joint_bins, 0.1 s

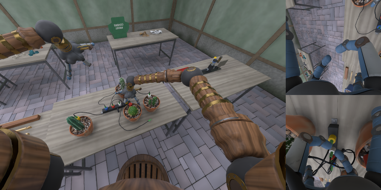R joints 6 82 -111 80 83 -53 -83, 687 175 111, 9 23 -97, -94 34 -1, 17, tips 0 -19 161, 127 0 171, 0 18 160, -132 0 169. L joints 77 100 -79 121 71 -79 114, 700 447 518, 56 18 -81, -29 -87 -39, 25, tips 0 22 163, 144 0 159, 0 -23 163, -140 0 163. Torso joints 447. Base. Camera 114 6 886, 63 2 -77, 3 -100 0

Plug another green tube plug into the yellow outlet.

131 131 130 133 129 125 129 30 128 125 130 139 128 121 128 132 129 125 128 125 128 128 128 128 128 128 128 34 128 128 128 128 128 128 128 128 128 128 128 128 128 128 128 128
